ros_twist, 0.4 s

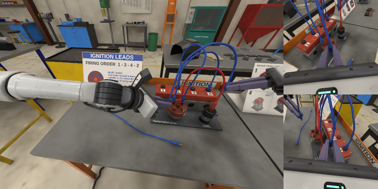R 529 -394 234, 43 72 -54, 86 -51 0, 14. L 455 -101 198, 43 -72 -55, -86 -51 -1, 14. Base. Camera 155 1 504, 76 1 -65, 1 -100 0

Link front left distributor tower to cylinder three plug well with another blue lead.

right_twist: {linear: {x: 0.186, y: 0.098, z: -0.044}, angular: {x: 0.09, y: -0.06, z: -0.20}}
right_gripper: {position: 0.000}
left_twist: {linear: {x: 0.055, y: -0.060, z: -0.016}, angular: {x: -0.13, y: -0.04, z: 0.28}}
left_gripper: {position: 0.000}
cmd_vel: {linear: {x: 0.000, y: 0.000}, angular: {z: 0.000}}
